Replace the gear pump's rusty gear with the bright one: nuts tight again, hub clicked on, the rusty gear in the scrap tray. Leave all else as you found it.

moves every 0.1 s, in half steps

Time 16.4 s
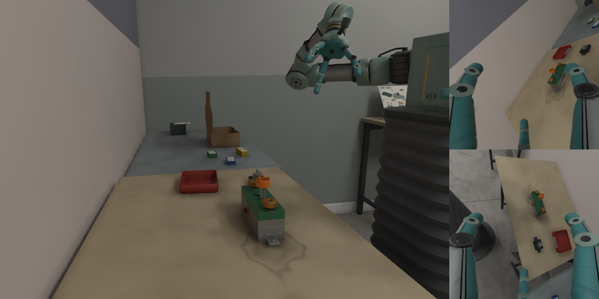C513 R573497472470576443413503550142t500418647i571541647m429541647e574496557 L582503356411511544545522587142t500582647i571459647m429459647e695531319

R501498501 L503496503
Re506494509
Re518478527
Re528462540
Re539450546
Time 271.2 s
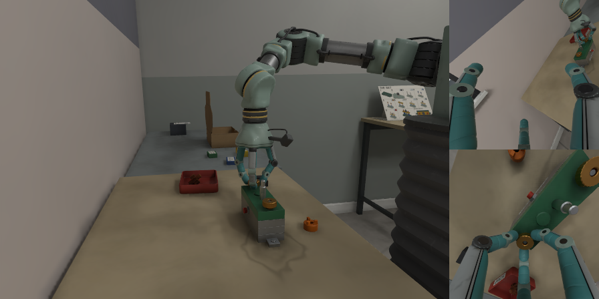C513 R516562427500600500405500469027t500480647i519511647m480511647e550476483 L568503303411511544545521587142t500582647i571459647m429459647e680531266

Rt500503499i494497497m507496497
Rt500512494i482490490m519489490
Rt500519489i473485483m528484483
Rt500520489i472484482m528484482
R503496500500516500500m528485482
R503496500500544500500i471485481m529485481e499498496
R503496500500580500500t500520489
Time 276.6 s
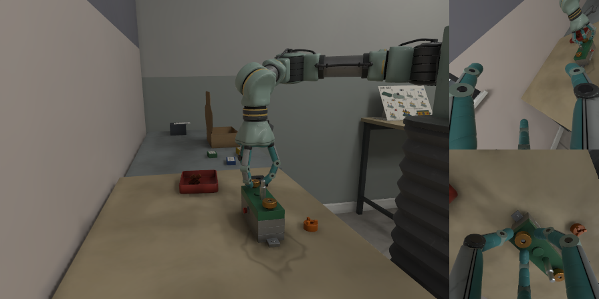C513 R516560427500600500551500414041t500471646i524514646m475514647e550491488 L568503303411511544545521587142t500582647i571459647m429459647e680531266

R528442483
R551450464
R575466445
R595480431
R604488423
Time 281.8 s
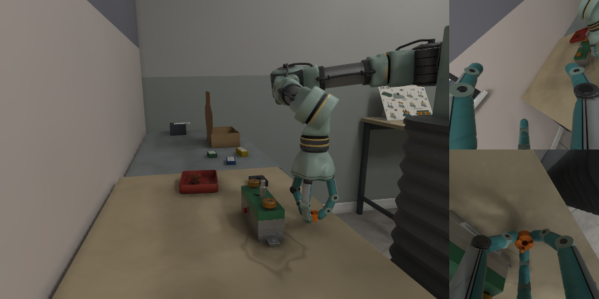C513 R546573405500600500551500414024t500480645i518510646m483510646e546503474 L568503303411511544545521587142t500582647i571459647m429459647e680531266

R467408507
R443406508
R421406511
R408408512
R402410512
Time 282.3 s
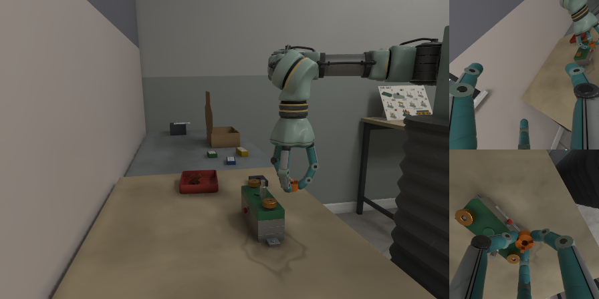C513 R533555406500600500551500414024t500480645i518510646m483510646e545490475 L568503303411511544545521587142t500582647i571459647m429459647e680531266

R411422512
R426440511
R449470508
R469498505
R484514504
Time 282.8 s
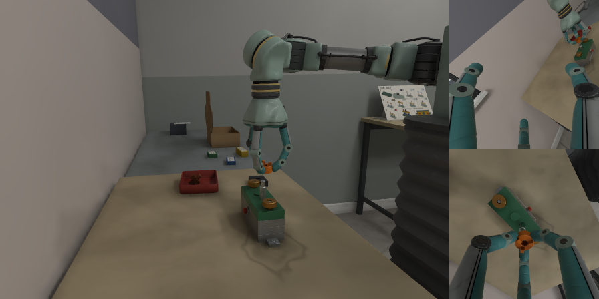C513 R520547407500600500551500414024t500480645i518510646m483510646e545483473 L568503303411511544545521587142t500582647i571459647m429459647e680531266

R494516503
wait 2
R503498503
hold
R503498503
R501506504
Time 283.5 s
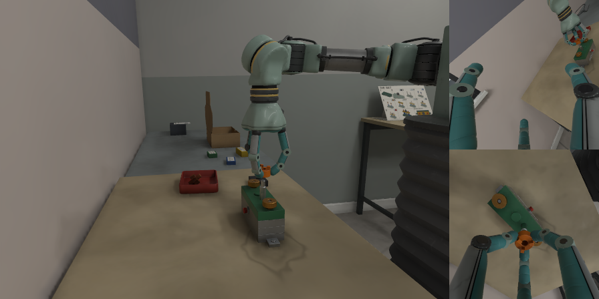C513 R519549407500600500551500414024t500480645i518510646m483510646e545484473 L568503303411511544545521587142t500582647i571459647m429459647e680531266

R501514504
R501520504
R501520501
R501520501
R501518501
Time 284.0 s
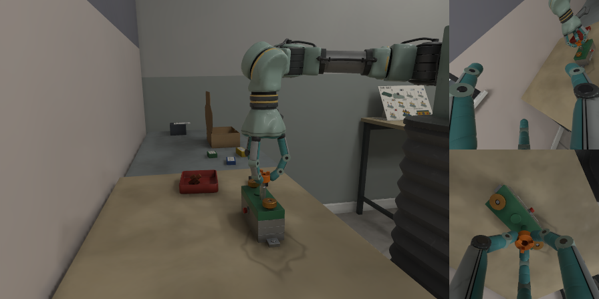C513 R519552408500600500551500414024t500480645i518510646m483510646e545487473 L568503303411511544545521587142t500582647i571459647m429459647e680531266

R503514503
hold
hold
hold
hold
R503504503
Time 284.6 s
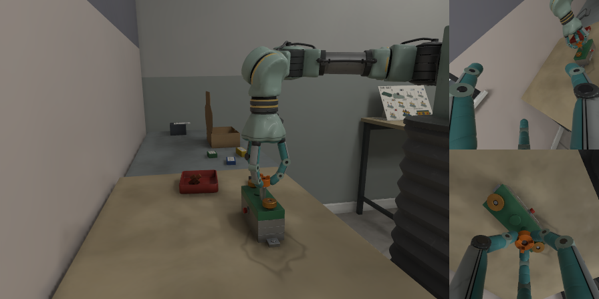C513 R519554408500600500551500414024t500480645i518510646m483510646e545488473 L568503303411511544545521587142t500582647i571459647m429459647e680531266

R503512503
R500518503
R501522504
R501524504
R501524504i466482475m533481475
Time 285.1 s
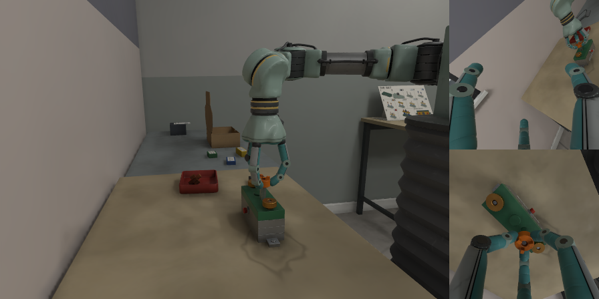C513 R519555407499600500551500414024t500480645i518510645m483510645e545489473 L568502303411510544545521587142t500582647i571459647m429459647e680531266

R501516504
R501504504
R503494503
R503486503
R503486503
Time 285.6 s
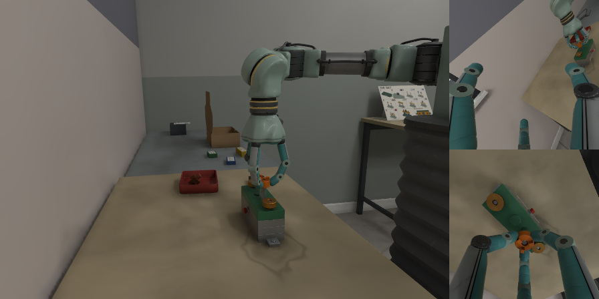C513 R519555407500600500551500414024t500480645i518510645m483510646e545488473 L567503303411511544545521587142t500582647i571459647m429459647e680531266

hold
R503488503
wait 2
Ri467480475m533480474
Rt500514494i481489490m519489490
Rt500501500i499500500m501500500
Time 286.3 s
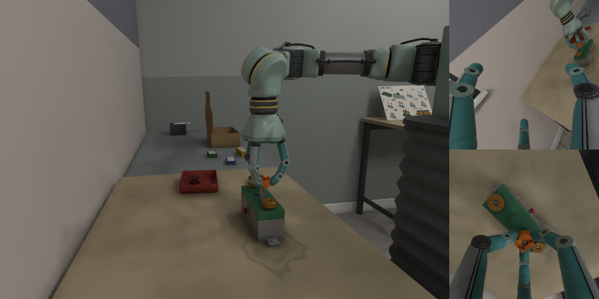C513 R519554408500600500551500414025t500479646i518510646m483510646e545488473 L568503303411511544545521587142t500582647i571459647m429459647e680531266

Rt500499500i501501500m499501500
Rt500498499i502501499m498501499
Rt500497499i502501499m498501499
Rt500492500i507504500m492504500
Rt500483501i514508500m485508500
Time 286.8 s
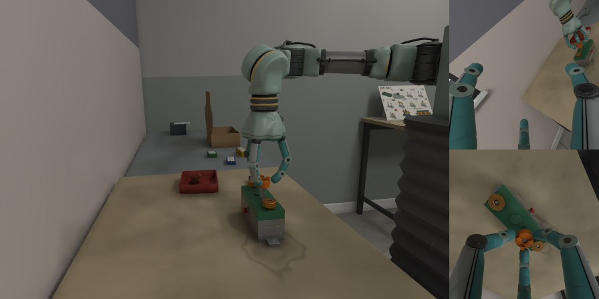C513 R519553408500600500551500414039t500472646i524514646m477514646e545487473 L568503303411511544545521587142t500582647i571459647m429459647e680531266

Rt500477501i520511500m479511500
Rt500479500i519511500m480511500
R503498503
Rt500494500i507504500
hold
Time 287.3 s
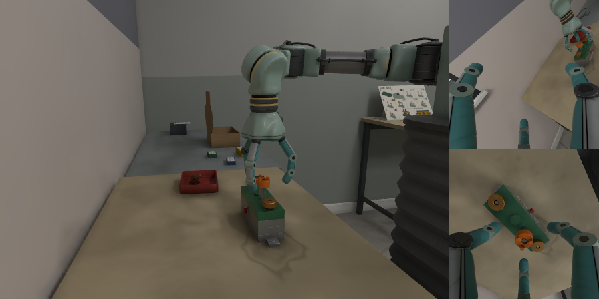C513 R519553408500600500551500414089t500448646i545526646m454526646e545487473 L568503303411511544545521587142t500582647i571459647m429459647e680531266

hold
Rt500499500
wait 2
R501488501
R503472503
R503446503497500503500
R507418504491500506500
R511406509481500515500
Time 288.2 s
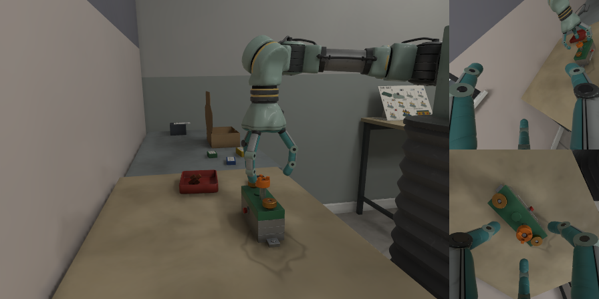C513 R519547408499600499551500414090t500447646i546526646m454526646e545484474 L568503303411511544545521587142t500582647i571459647m429459647e680531266

R520410511467500527500
R524428516456500535500
R528444517450500541500
R530456519446500542500
R530460516445500543500
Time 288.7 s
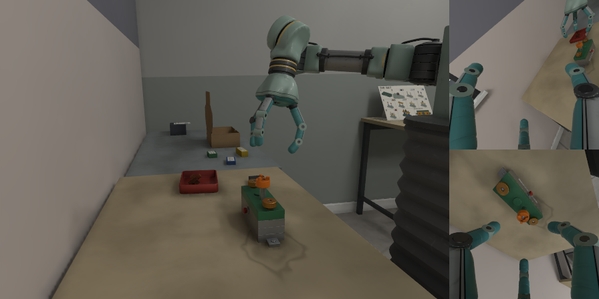C513 R523533409477593472552488416090t500447646i546526646m454526646e553485494 L568503304411511544545521587142t500582647i571459647m429459647e680531266

R530462516445500543500e567554608
R530462516444500546500
R528466514449500542500
R527470513454500536500
R520476509466498528500
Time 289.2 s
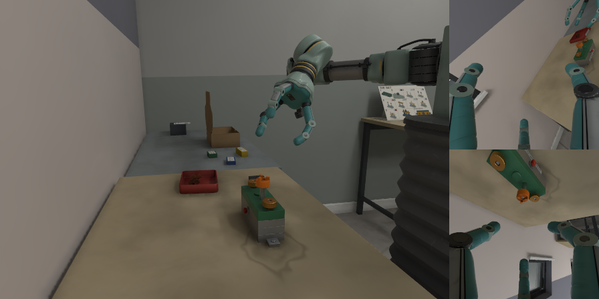C513 R527525411452566442558474422090t500447646i546526646m454526646e567496513 L568502304411511544545521587142t500582647i571459647m429459647e680531266

hold
R507492501
hold
hold
hold
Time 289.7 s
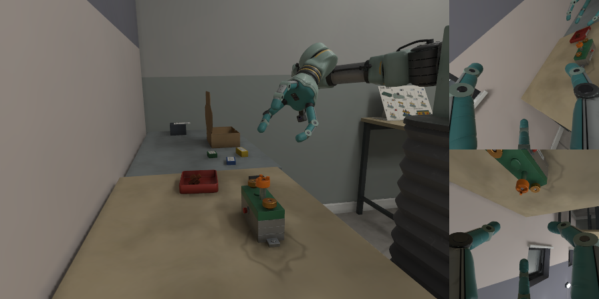C513 R528523411448557437560472425090t500447646i546526646m454526646e571499517 L568503303411511544545521587142t500582647i571459647m429459647e680531266

R503498503
hold
hold
hold
hold
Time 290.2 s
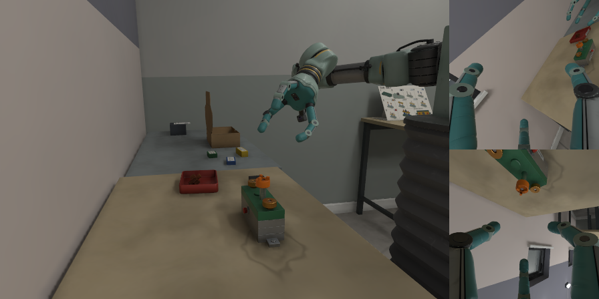C513 R529523411448557437560472425090t500447646i546526646m454526646e571499517 L568503304411511544545521587142t500582647i571459647m429459647e680531266

hold
hold
hold
hold
hold
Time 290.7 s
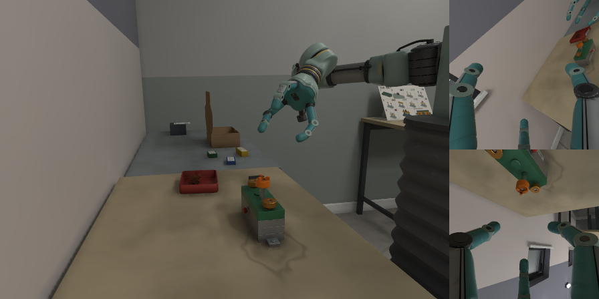C513 R528523411448558437560472425090t500447646i546526646m454526646e571499517 L568503304411511544545521587142t500582647i571459647m429459647e680531266

done
